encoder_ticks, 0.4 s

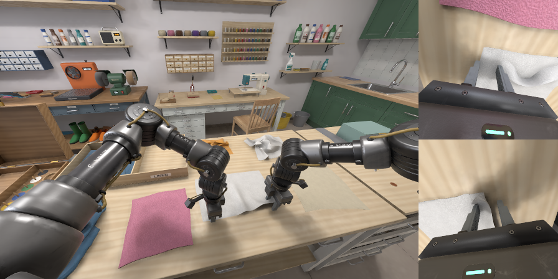R joints 102 17 -125 96 -58 8 54, 533 -165 875, 0 0 -100, -91 -40 0, 40. L joints 96 9 -112 113 -69 -3 126, 426 78 875, 1 1 -100, 92 40 1, 36. Torso joints 734. Base. Camera 135 20 1448, 80 19 -57, 23 -97 0
3208,2240,627,3145,1393,2137,2668,40,3140,2152,773,3333,1266,2017,3479,36,734,0,0,2048

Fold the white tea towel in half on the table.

3204,2231,626,3122,1391,2151,2658,32,3139,2154,771,3321,1268,2021,3465,29,734,0,0,2048
